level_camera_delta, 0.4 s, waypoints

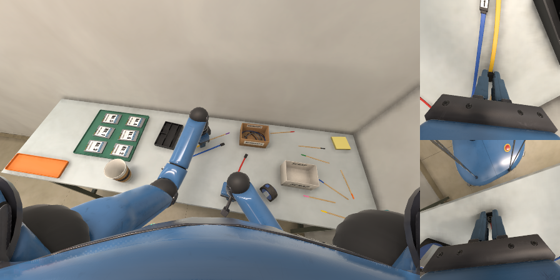R 94 781 166, 0 100 0, -96 0 29, 13. L -43 762 432, 0 100 0, -42 0 91, 13. Base. Camera 1596, 0 86 51, 100 0 0

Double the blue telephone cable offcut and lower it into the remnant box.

R500500500500500500517 L513453441507531498487 B500500500
